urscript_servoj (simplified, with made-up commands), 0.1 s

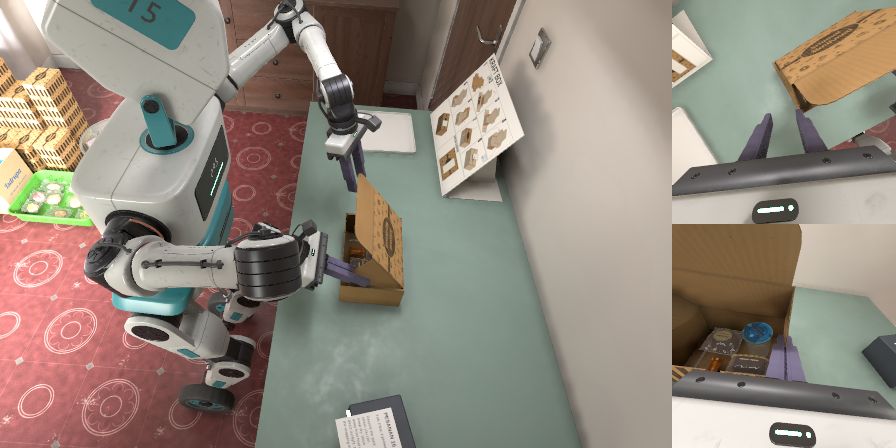R joints 118 13 -136 135 -150 84 141, 489 -98 103, 88 0 -48, -1 -100 -1, 1. L joints 123 42 -107 114 -79 78 48, 454 151 180, 26 -5 -96, -36 -93 -5, 43. Torso joints 331. Base. Camera 418 -590 927, -1 62 -78, 100 8 5
right: servoj([2.0550, 0.2208, -2.3689, 2.3517, -2.6183, 1.4665, 2.4531])
right: rq_move(253)
left: servoj([2.1474, 0.7303, -1.8677, 1.9932, -1.3734, 1.3580, 0.8396])
left: rq_move(168)
set_torso([0.331])
set_base([0.000, 0.000, 0.0000])

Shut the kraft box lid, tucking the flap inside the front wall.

right: servoj([2.0573, 0.2245, -2.3677, 2.3500, -2.6116, 1.4568, 2.4487])
right: rq_move(255)
left: servoj([2.1337, 0.6717, -1.7974, 1.7849, -1.2488, 1.4894, 0.3747])
left: rq_move(158)
